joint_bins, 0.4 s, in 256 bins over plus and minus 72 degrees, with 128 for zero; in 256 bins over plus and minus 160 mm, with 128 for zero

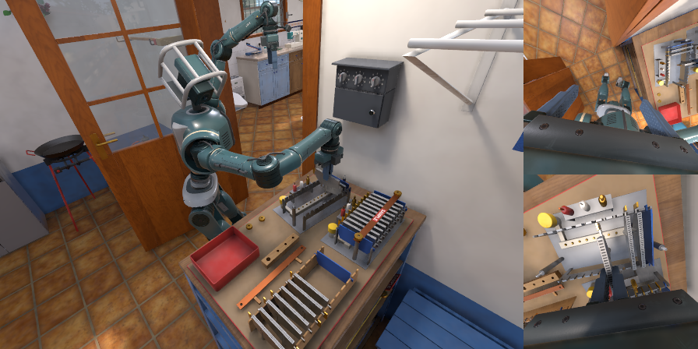R joints 97 50 -89 84 -86 98 97, 519 -308 1085, 0 -1 -100, 89 45 0, 8. L joints 160 9 -134 54 -23 116 -148, 396 131 1448, 0 0 -100, 0 -100 0, 110. Torso joints 448. Base. Camera 193 -1086 1683, 7 82 -57, 99 -14 -9

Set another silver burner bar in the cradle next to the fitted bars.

127 120 129 124 128 127 133 0 128 128 128 128 128 128 128 255 128 128 128 128
